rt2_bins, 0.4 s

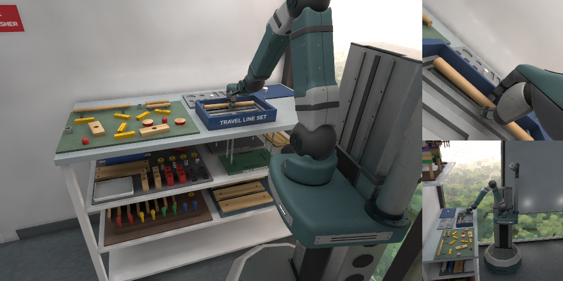R 206 -514 39, 10 -36 -93, 21 -90 37, 5, tips 16 32 124, 16 59 125, 6 45 62. Base. Camera 378 573 460, -7 -87 -49, -100 8 1

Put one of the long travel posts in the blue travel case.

0 128 127 126 125 142 137 255 128 128 128 128 128 128 128 128 128 128 128 128
